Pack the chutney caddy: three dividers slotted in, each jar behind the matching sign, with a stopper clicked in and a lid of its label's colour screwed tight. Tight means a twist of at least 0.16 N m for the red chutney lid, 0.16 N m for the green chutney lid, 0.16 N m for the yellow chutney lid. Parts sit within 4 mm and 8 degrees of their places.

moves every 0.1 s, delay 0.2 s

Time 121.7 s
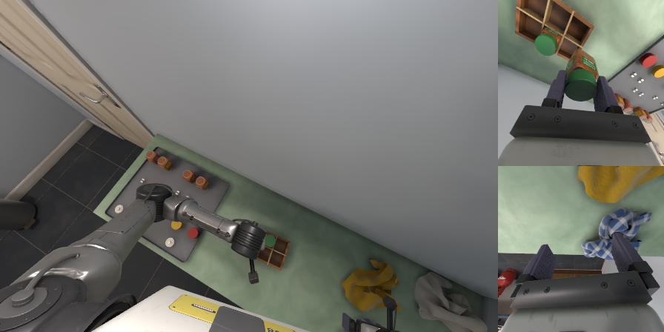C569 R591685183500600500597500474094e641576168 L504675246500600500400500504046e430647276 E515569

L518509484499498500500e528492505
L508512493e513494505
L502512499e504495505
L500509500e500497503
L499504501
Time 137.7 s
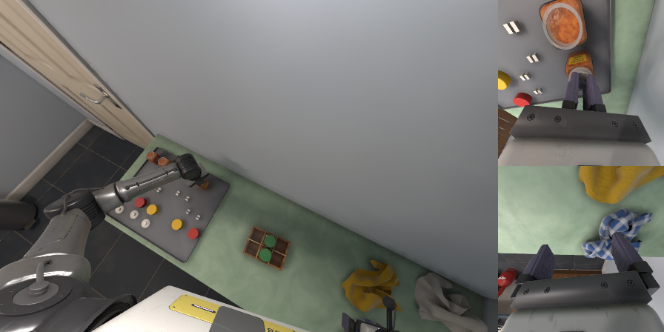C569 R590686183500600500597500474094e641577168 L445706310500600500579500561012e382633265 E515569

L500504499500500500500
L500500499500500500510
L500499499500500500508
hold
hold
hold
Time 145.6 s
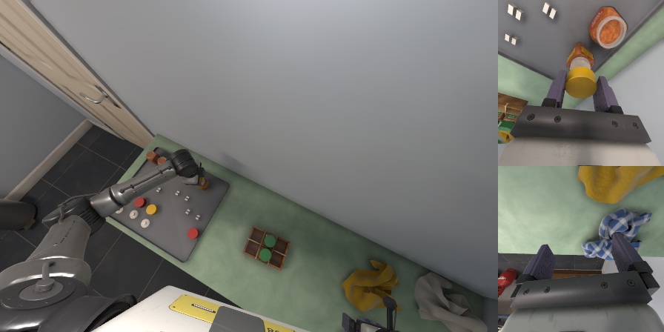C569 R591686183500600500597500474094e641577168 L445697310500600500503500600046e381636260 E515569

L500511500
L500507500
L500504500
hold
hold
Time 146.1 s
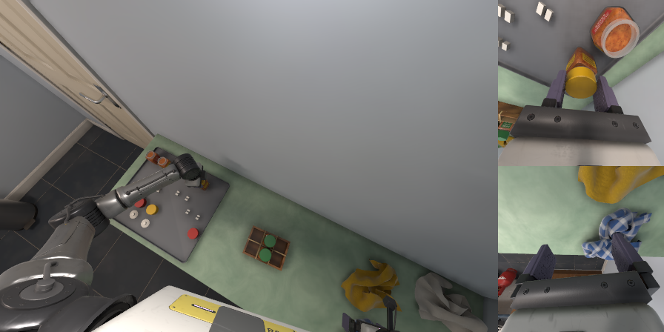C569 R591686183500600500597500474094e641577168 L445705310500600500503500600046e383638260 E515569

L500502500500506500500
L500502500500516500500
L499503500500528500500
L499503500500538500500
L499504500500543500500
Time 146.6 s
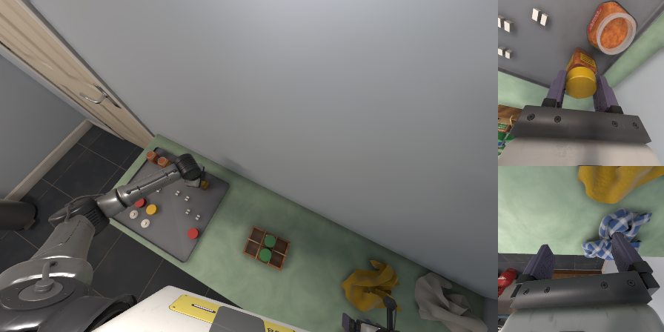C569 R591686183500600500597500474094e641577168 L445705310500600500520500598046e383637261 E515569

L499504500500545500500
L499504500500545500500
L499504500500545500500
L499503500500545500500
L499503500500545500500
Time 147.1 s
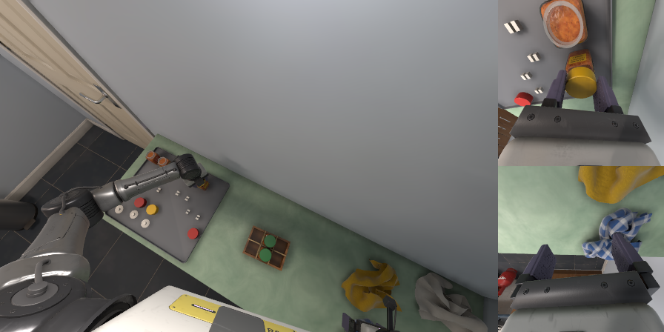C569 R591686183500600500597500474094e641577168 L445705310500600500588500547046e381631267 E515569

L499504500500545500500
L499504500500545500500
L499504499500546500500
L499504499500546500500
L499503500500545500500
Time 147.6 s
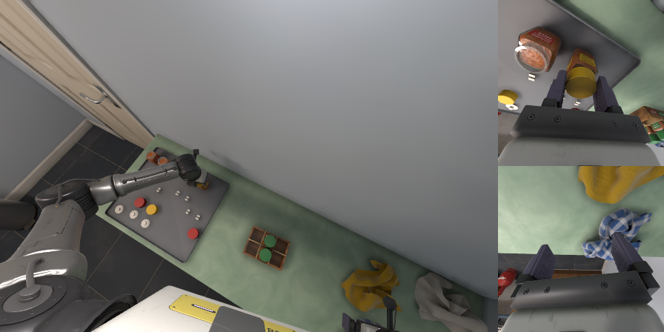C569 R591686183500600500597500474094e641577168 L445705310500600500596500474046e380627271 E515569

L499504500500545500500
L499504499500545500500
L499504499500545501500
L499504499500545501500
L499504500500545500500
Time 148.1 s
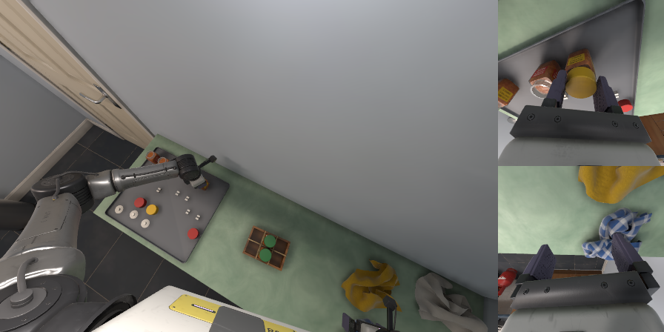C569 R591686183500600500597500474094e641577168 L445705310500600500545500410046e380623275 E515569

L499504499500546500500
L499504499500545501500
L499504499500545501500
L499504499500545500500
L499504499500545500500
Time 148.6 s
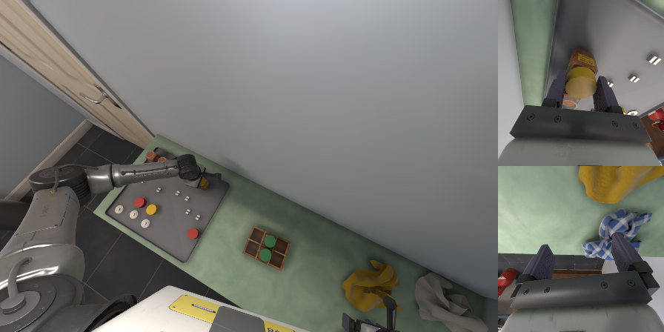C569 R591686183500600500597500474094e641577168 L445705310500600500463500407046e380619279 E515569

L499504499500546500500
L499504499500546500500
L499504499500545500500
L499504499500545500500
L499505499500545500500
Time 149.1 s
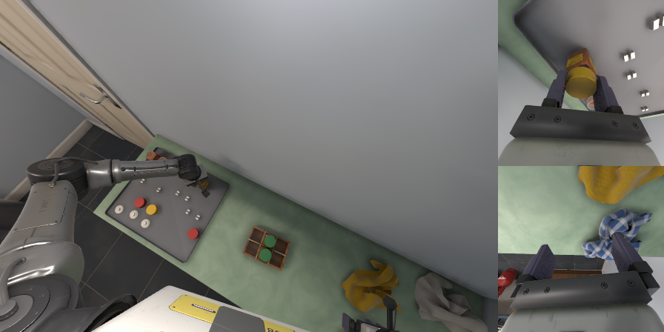C569 R591686183500600500597500474094e641577168 L445705310500600500406500466046e381615283 E515569

L499504499500545500500
L499504499500545500500
L499504499500541500500
L499504499500533500500
L499504499500521500500
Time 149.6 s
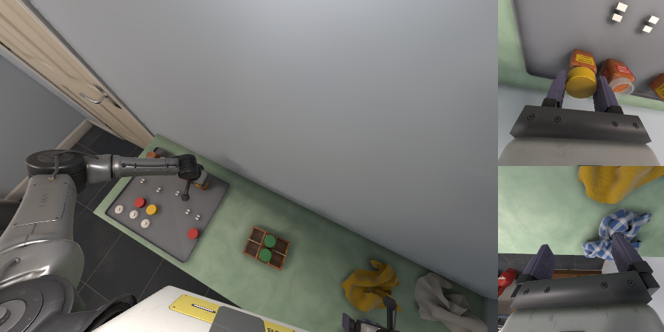C569 R591686183500600500597500474094e641577168 L445705310500600500414500552046e383611288 E515569

L499504499500509500500
hold
hold
L500503500500500500510
L500501500500500500511
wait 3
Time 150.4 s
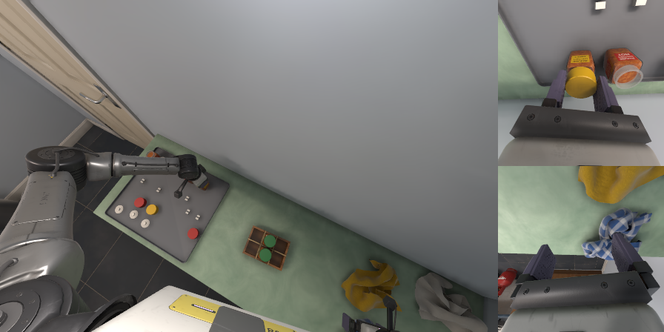C569 R591686183500600500597500474094e641577168 L445705310500600500426500567046e383610289 E515569

hold
hold
L500500500500498500500
L500500500500489500500
L500500500500478500500
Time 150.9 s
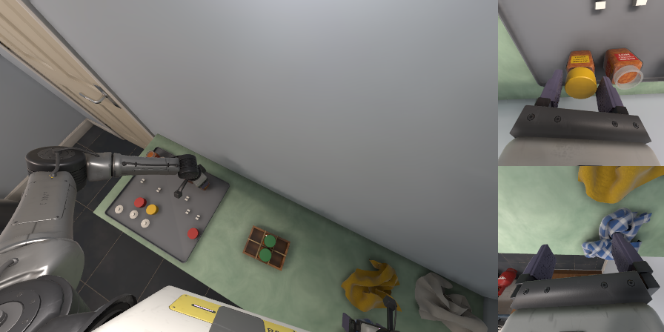C569 R591685183500600500597500474094e641576168 L445706310500600500426500567057e383610288 E515569

L500500500500465500500
L500500500500455500500
L500500500500450500500
L500500500500449500500
L500500500500449501500
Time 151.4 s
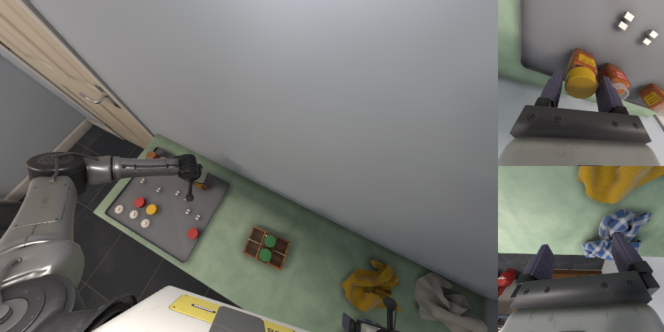C569 R591685183500600500597500474094e641576168 L445706310500600500400500504057e382614285 E515569

L500500500500449501500
L500501500500449500500e498507493
L500501499500449500500
L500500500500449500500
L501500500500449500500
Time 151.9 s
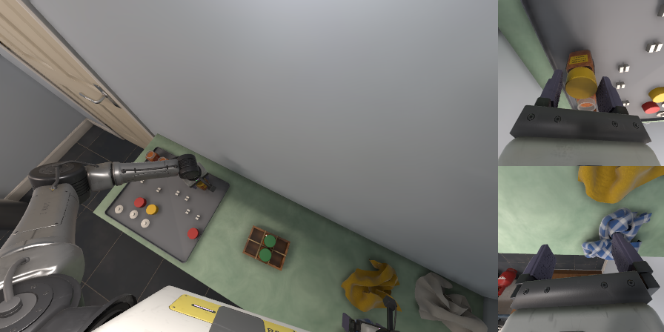C569 R591685183500600500597500474094e641576168 L445706310500600500432500427057e381617281 E515569

L500500500500449500500
L500500500500449500500
L500500500500449500500
L500500500500449500500
L500500500500449501500e500507492
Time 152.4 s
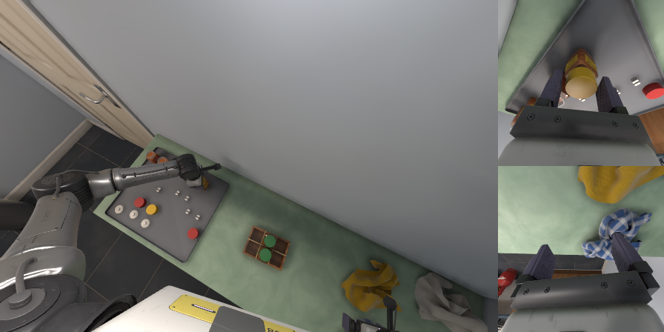C569 R591685183500600500597500474094e641576168 L445706310500600500521500402057e380622276 E515569

L500501500500449501500
L500500500500449500500
L500500499500449500500
L500500500500449500500
L500501500501451500500
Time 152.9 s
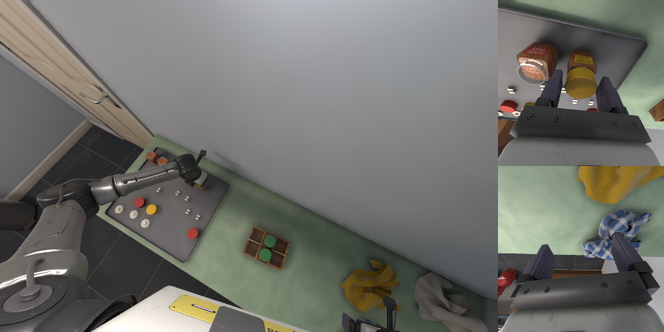C569 R591686183500600500597500474094e641577168 L445706310500600499592500462057e380628271 E515569

L500501500500460500500
L500500500500471500500
L500499501500485500500e500501499
L500500500500495500500
hold
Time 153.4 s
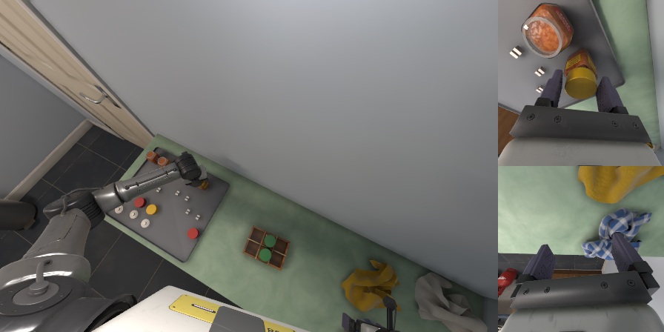C569 R591686183500600500597500474094e641577168 L445706310500600500594500534057e381633265 E515569

L500500499500500500460
L500500500500501500460
L500500500500501500460
hold
L500500500500500500460
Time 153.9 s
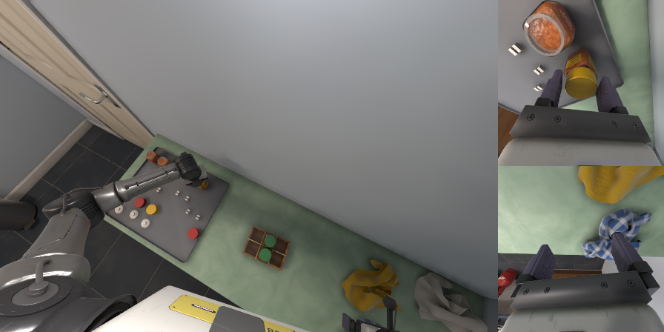C569 R591686183500600500597500474094e641576168 L445706310500600500594500534057e381633266 E515569

L500500500500500500460
L500500500500500500490
L500500500500500500490
L500500500500500500490
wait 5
L500502500500505500500
L500505500500516500500
L500508500500528500500
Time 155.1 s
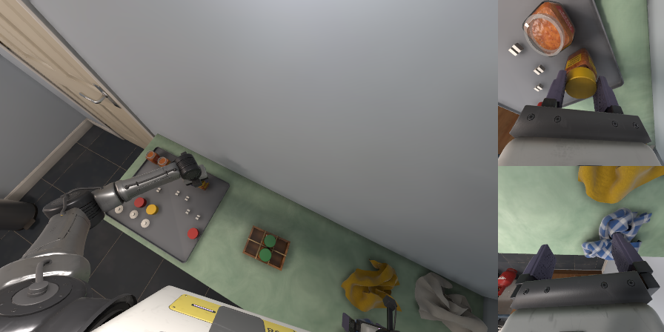C569 R591686183500600500597500474094e641576168 L445706310500600500594500533046e381633266 E515569

L500510500501537500500
L500512499501543500500
L500512499500545500500
L499511499500545500500
L499512499500545500500
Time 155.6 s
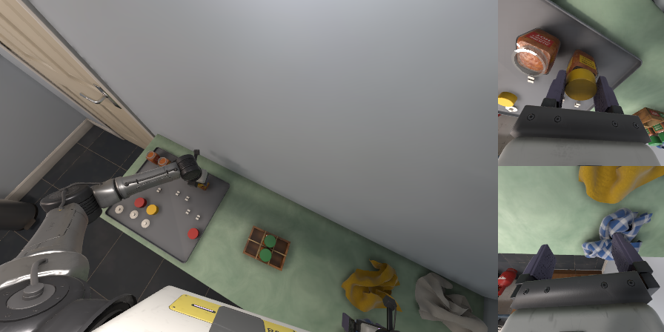C569 R590686183500600500597500474094e641577168 L445707310500600500596500473047e381630269 E515569

L499512499500545501500
L499513499500545501500
L499513499500545501500
L499513499501545501500
L499513499501545501500
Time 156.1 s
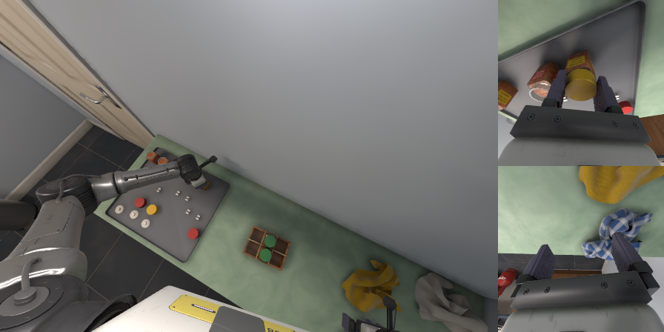C569 R590686183500600500597500474094e641577168 L445707310501600499545499411046e381626274 E515569

L499513499500545501500
L499513499500545501500
L499513499501545500500
L499513499501545500500
L499512500501545500500
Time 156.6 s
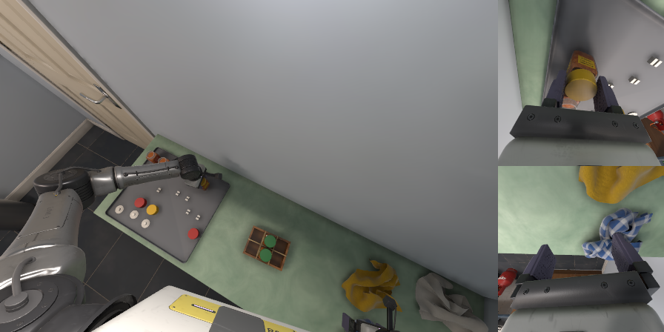C569 R590686183500600500597500474094e641577168 L445707310500600500457500410046e381621279 E515569

L499513500501545500500
L499513500501545500500
L499512500500545500500
L499512500500545500500
L499512499501545500500
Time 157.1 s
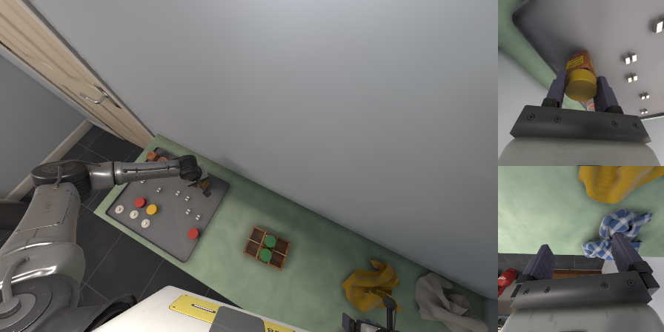C569 R590686183500600500597500474094e641577168 L445707310500600500407500464046e382617282 E515569

L500513499501546500500
L500513500500546501500
L500513499500541500500
L500512498500534500500
L500513496500524500500
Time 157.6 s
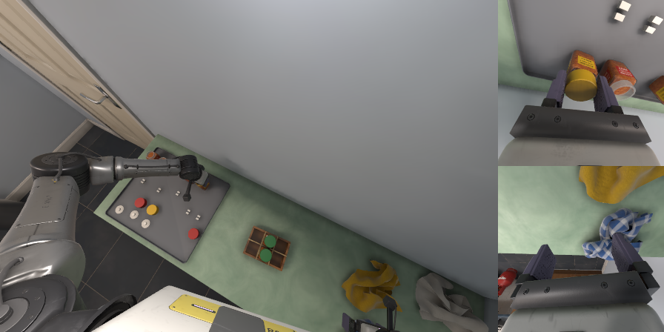C569 R590686184500600500597500474094e641577168 L445707311500600500410500544046e383614286 E515569

L500513495499514500500
L499513495499507501500
R501500498
hold
hold
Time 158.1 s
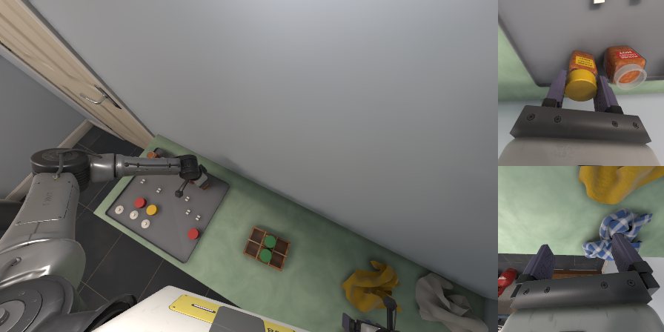C569 R590686184500600500597500474094e641577167 L445707311501600501427500568046e384612288 E515569

hold
L499506494
L500497494
L503483493499498500500
L510470493500494500500
L522473484500486500500
L535481473500478500500
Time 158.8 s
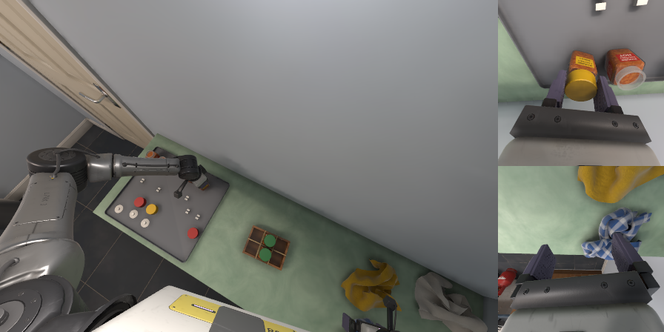C569 R591685183500600500597500474094e641576168 L445704309500600500427500568046e382610288 E515569

L545486465500472500500
L550486462500469500500
L552486461500467500500
L552485460500467500500
L551485460500467500500
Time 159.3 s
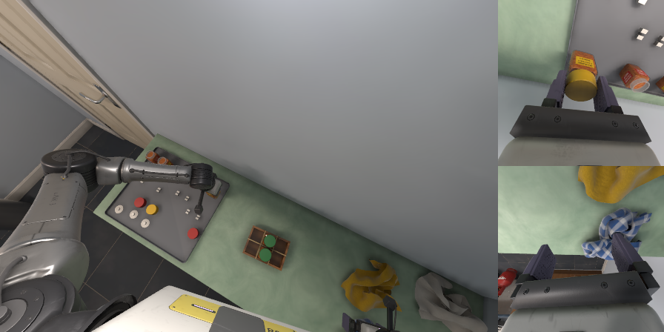C569 R591685183500600500597500474094e641576168 L464693295500600500405500532046e389616289 E515569

L551485461500467500500
L551486461500467499500
L552486460500467499500
L552486460500467500500
L552486461500467500500
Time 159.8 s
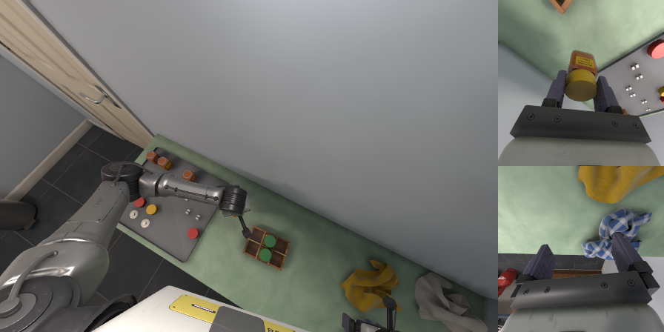C569 R591686183500600500597500474094e641577168 L492685273500600501404500471046e412634287 E515569

L551487461499467500500e559523475
L550489460499467499500e561509486
L547490464500470499500e558497496
L541492469500473500500e552491499
L530499477500480500500e538492498
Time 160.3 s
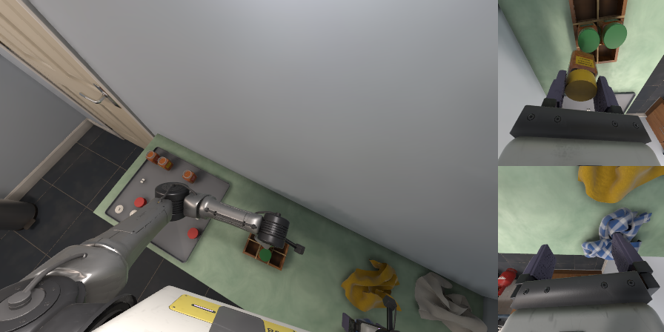C569 R591686183500600500597500474094e641577168 L520678251500600500439500421046e444647276 E515569

L519506485500487500500e522498494
L509511493
L503513498500498499500
L500509500
L499504500
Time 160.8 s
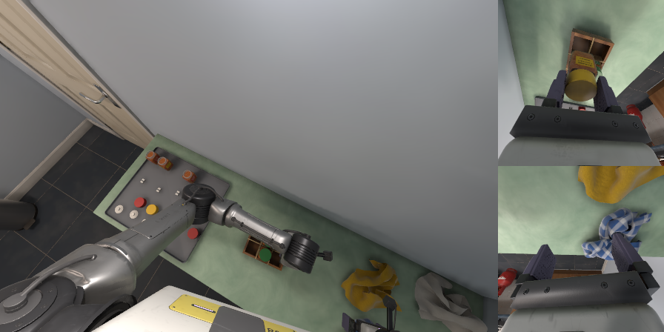C569 R591686183500600500597500474094e641577168 L535680240500600500468500405046e461646274 E515569

hold
L500501501
hold
hold
hold
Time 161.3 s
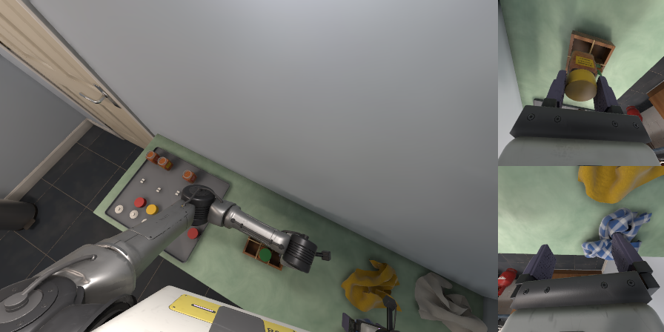C569 R591686183500600500597500474094e641577168 L535682240500600500468500405046e461646273 E515569

L501507500500499501500
L501515500
L501523499
L500528500
L500526500
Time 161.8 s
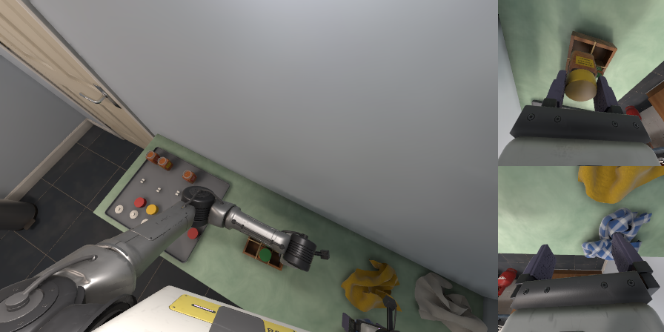C569 R591686183500600500597500474094e641577168 L535686240499600500469500405046e461646272 E515569

L500519500
L500510500
hold
hold
hold
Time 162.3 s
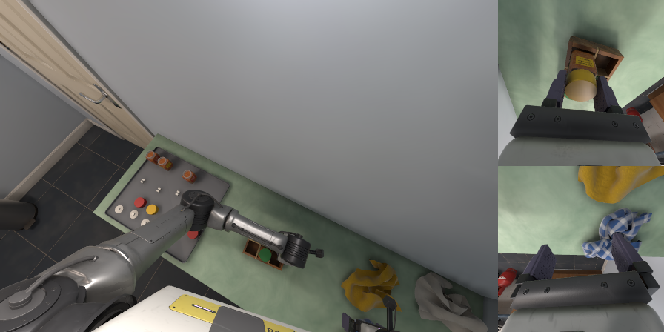C569 R591686183500600500597500474094e641577168 L535697240499600500469500405046e459649270 E515569

L500501500
L500503500
L500504500
L500504500
L500504500
L500505500
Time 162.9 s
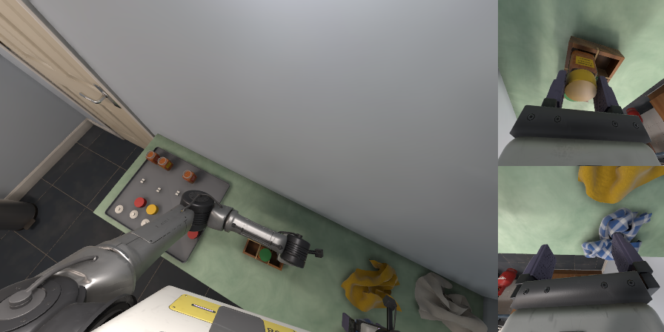C569 R591686183500600500597500474094e641577168 L535698240499600500469500405046e459649269 E515569

L500505500
L500504500
L500504500
L500505500
L500505500
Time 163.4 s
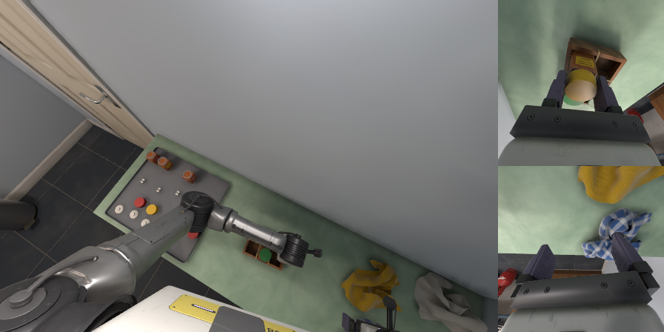C569 R591686183500600500597500474094e641577168 L535700240499600500469500405046e459649269 E515569

L500505500
L500504500
L500504500
L501505500
L501505500
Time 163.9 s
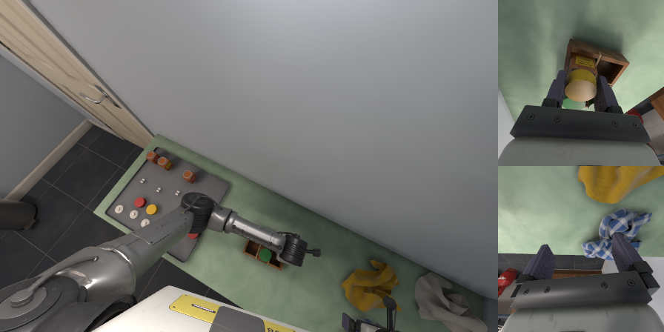C569 R591686183500600500597500474094e641577168 L535703240499600500469500405046e459650268 E515569

L500504500
L500504500
L500504500
hold
L500500500
